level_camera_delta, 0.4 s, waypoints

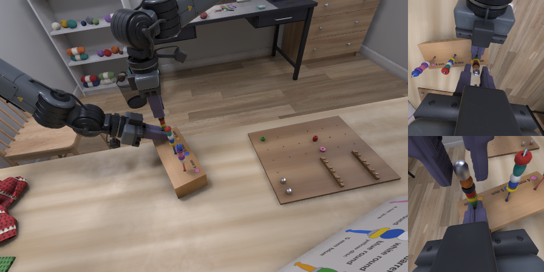R -166 440 462, 83 52 19, 22 0 -98, 5. L -161 344 462, -1 100 0, -18 0 98, 23. Base. Camera 512, -7 70 71, 99 10 0

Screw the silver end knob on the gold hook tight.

R500500501500500501496 L500500500500399501500 B500500500
